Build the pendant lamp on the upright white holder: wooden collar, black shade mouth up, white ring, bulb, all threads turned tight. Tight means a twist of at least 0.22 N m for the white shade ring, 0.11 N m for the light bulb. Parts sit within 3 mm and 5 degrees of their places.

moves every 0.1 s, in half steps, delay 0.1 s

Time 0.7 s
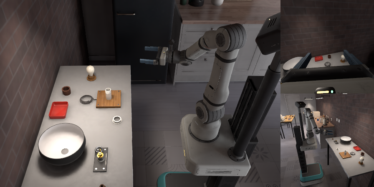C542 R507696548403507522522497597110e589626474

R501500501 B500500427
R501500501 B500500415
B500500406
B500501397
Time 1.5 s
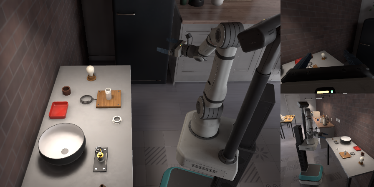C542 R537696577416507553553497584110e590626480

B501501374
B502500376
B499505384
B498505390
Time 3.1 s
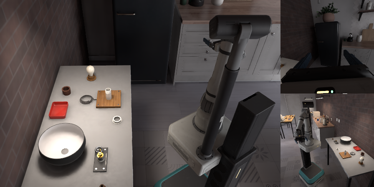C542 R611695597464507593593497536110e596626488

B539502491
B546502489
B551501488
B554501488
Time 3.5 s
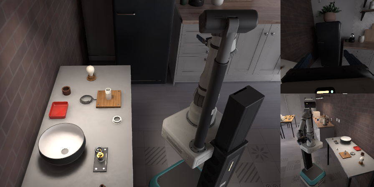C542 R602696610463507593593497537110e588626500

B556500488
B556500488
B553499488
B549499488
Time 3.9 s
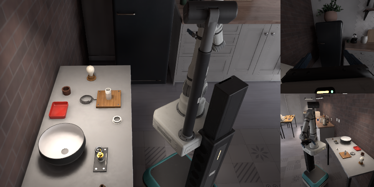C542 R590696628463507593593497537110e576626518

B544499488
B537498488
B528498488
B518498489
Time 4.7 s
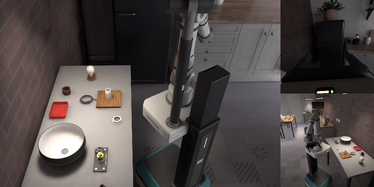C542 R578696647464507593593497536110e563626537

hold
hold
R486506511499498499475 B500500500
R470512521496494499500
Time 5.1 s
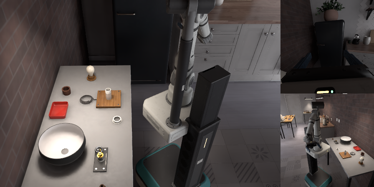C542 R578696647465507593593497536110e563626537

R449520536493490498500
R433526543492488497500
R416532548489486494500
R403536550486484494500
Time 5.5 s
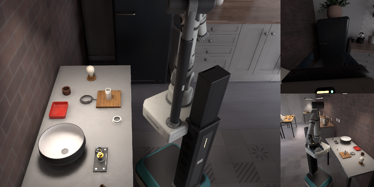C542 R571699652460511591592497540095e565626541

R395536547486482494500
R389538541489482494500
R388538534489482494500
R385538528487482493500
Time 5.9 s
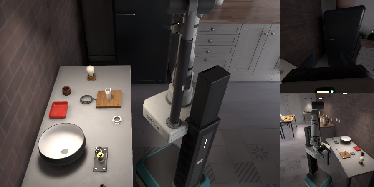C542 R549707662450521584586497552085e566627550

R384538521487482493500
R382536514489482491500
R382536508489482491500
R383536503489482491500
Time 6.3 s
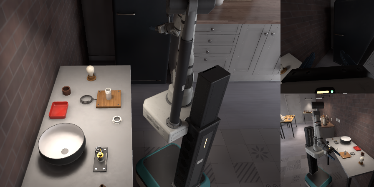C542 R526714667442531575579498562085e562629559

R381538496489480491500
R381536490489480491500
R384536484490482490500
R384536479490482490500
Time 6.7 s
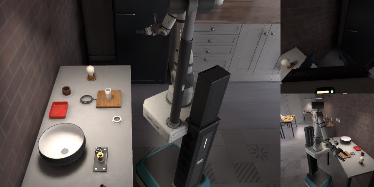C542 R502722667435540565570498572085e556631567

R384536473490482490500
R387536470490482490500
R389536463490482490500
R390536459492482489500
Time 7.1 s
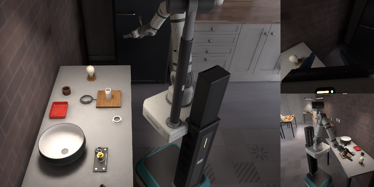C542 R479729662431549553561498580085e547634572

R392536455492482489500
R393536450492482489500
R396536445492482489500
R399536442493482487500
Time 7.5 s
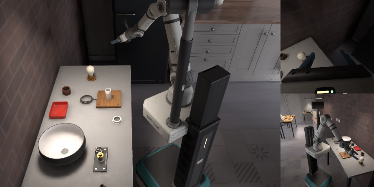C542 R457737653430558542550499586085e536637575

R402536436495482489500
R403536435495482489500
R408536431495482489500
R409536429493482487500
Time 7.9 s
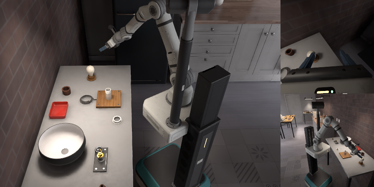C542 R437744641431565530539499592085e525642575

R411538425493482487500
R412538424496482487500
R416538420496482487500
R419538417496484487500
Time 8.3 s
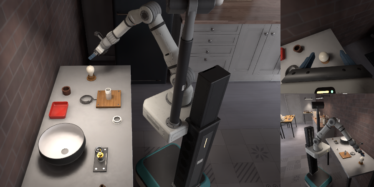C542 R418752626434573519527499596085e513648574

R422540417496484487500
R423542415496482487500
R426544413496482487500
R431546411499482487500
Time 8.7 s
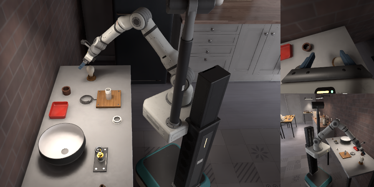C542 R403761609440579510516500599085e501655570

R432548410499482487500
R433550414499482487500
R439554420499484487500
R443556427499484487500
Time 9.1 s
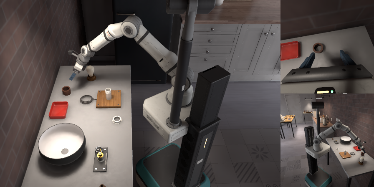C542 R389770592447585502503500600085e489665565

R453554440499486490500
R460548456500488492500
R472538471500492494500
R480528483499494496500
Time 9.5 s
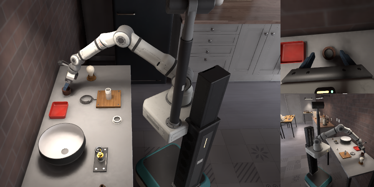C542 R379781580454589497494500600085e479677561

R492516494
hold
hold
hold
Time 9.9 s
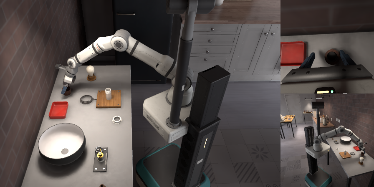C542 R376786578456590495491501600085e476681560

hold
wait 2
R507496504
R514492512500502500500
R520490517500504500500
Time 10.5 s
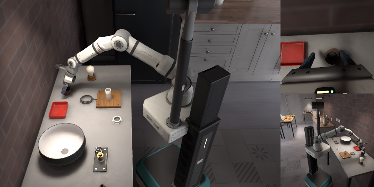C542 R376785578456590496491501600085e477681560

R521494519500504500500
R518498516
R514500514501502499500
hold
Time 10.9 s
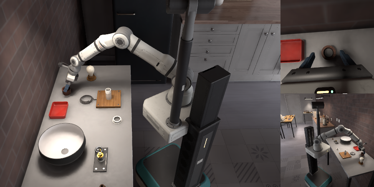C542 R380784581456590496493501600085e479678562

R503502503
hold
hold
hold
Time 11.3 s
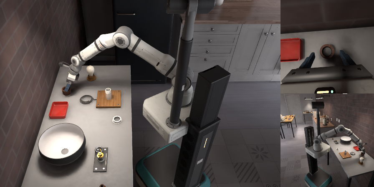C542 R381784582456590497494500600085e479677562

R500502500
R499504499
R497506500
R496508499
R496510499
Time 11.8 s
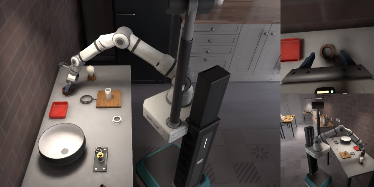C542 R381785582456590497494500600085e479678562

R496510499500500503500
R496508499500500503487
R496508499
R494510500
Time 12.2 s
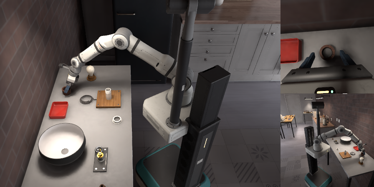C542 R380787582455589497494500600085e478680562

R494510500
R494510500
R496508499
R496510499
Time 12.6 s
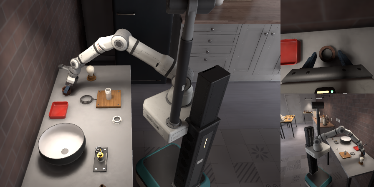C542 R379789582455589497494500600072e477682562

R494510500
R494510500
R494510500
R496508499
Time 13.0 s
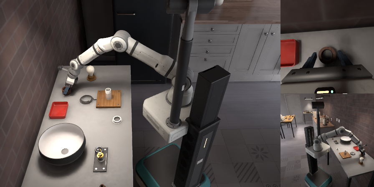C542 R378791582455589497494500600072e476684562

R497508500
hold
R500502500
hold
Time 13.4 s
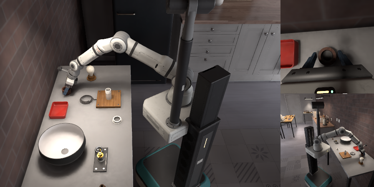C542 R377793582455589497494500600072e475685563

hold
R500500500500500500460
R499500499500500500460
R499500499501500499460
R500500500501500499460
R500500500500500500460
R500500500499500501490
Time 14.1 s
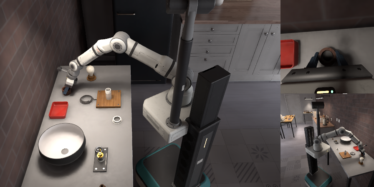C542 R377793582456590498494499600054e475686562

R500500500500500500490
R500500500500500500490
hold
hold
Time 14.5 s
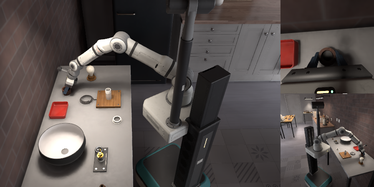C542 R377793582456590498494500600053e475686562

hold
hold
R504484499
R509464497
R523442495500498500500
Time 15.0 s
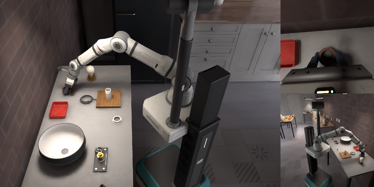C542 R377791582455589497494500600053e475685562

R537430492500496500500
R558422488500494500500
R575422485500494500500
R591428481500494500500
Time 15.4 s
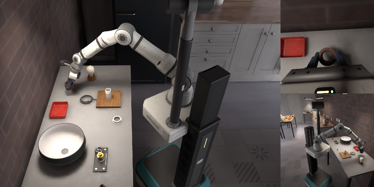C542 R386777580455589496491500600053e482672561

R598438480500494497500
R605446479500494497500
R608452479500492497500
R612460478499492499500
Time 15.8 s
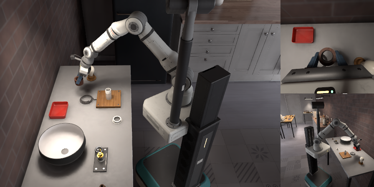C542 R406765576455589495487499599053e497654558

R613468476499494499500
R616478476499494499500
R615486478501494499500
R611500479501494499500
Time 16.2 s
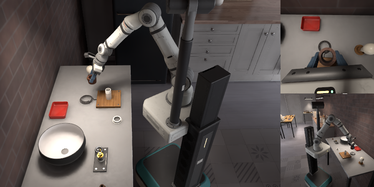C542 R429759571456589492482500598053e513641554

R601512480500494497500
R581526483499494499500
R560536490
R537538495501496499500
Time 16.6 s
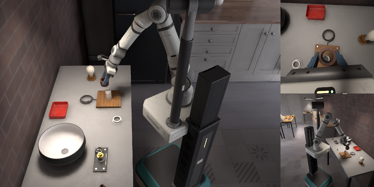C542 R447761567456589490478500598053e525635552

R521530496
R509516497
hold
R500500500
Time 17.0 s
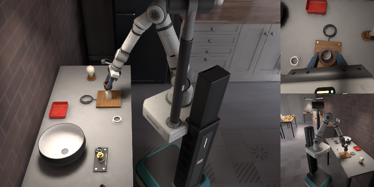C542 R451767566457590490477500597053e523636553

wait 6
R500502500
R499504499
R499508496
R499510493
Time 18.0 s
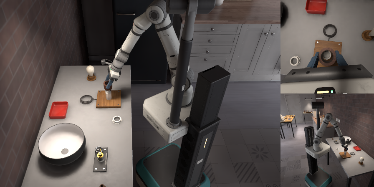C542 R451767566457590490477500597053e523636553

R500510494
R499510496
R500510497
R500512500
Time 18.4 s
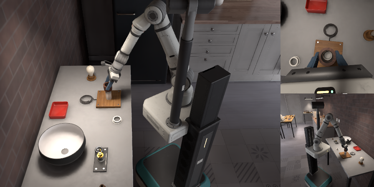C542 R450769565457590490477500597053e521637554

R500510500
R500510500
R501508499
hold
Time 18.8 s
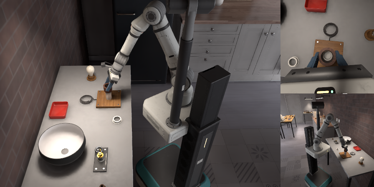C542 R450772565457590490477500597053e519638554

hold
R500498500
hold
hold
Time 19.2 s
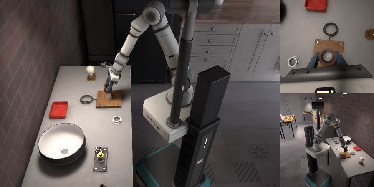C542 R451772565457590490477500597053e518638554

R500516500
R500534500
R500550500499500499500
R501556501
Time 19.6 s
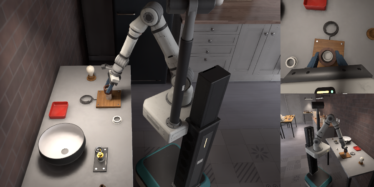C542 R450776565457590490477500597053e516640555

R503554500
R503548500
R501534499
R500520500500500500519
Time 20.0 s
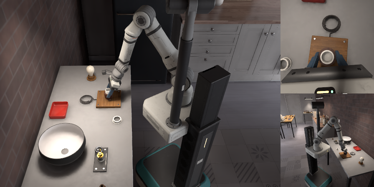C542 R450786565457590490477500597053e507646559

R500508500
hold
hold
R503498500
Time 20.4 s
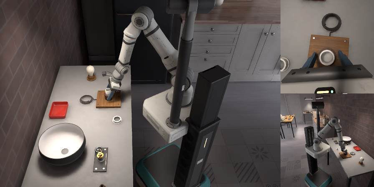C542 R450788565457590489477500597072e505648560

R507486502
R516470502
R521450499500496500500
R526438492500494500468
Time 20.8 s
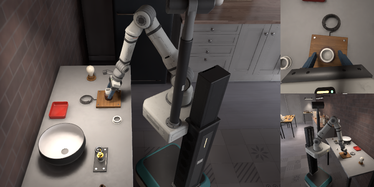C542 R452785565457590489477500597072e508646559

R523428478500492500500
R519426459497490500500
R508428436497486500500
R500434417497484500500
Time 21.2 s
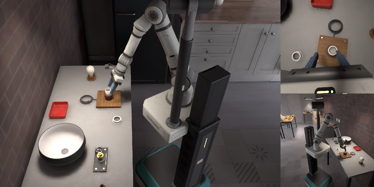C542 R456772561457589487472501596061e521637553

R490444404496484499500
R484454395496484499500
R479464392496484499500
R475472388496484499500
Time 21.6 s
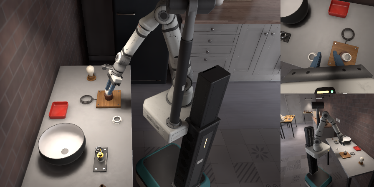C542 R455759540460590480460503592040e531632544

R473478386496484499500
R470482386496484499500
R468486386497484500500
R468490386497484500500
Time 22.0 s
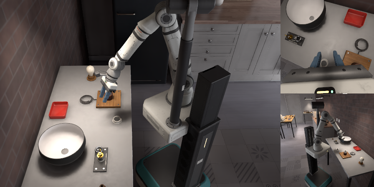C542 R449755518464590474450505586040e531631536

R468494386496484499500
R466496388496484499500
R465500386496484499500
R465504386497484497500
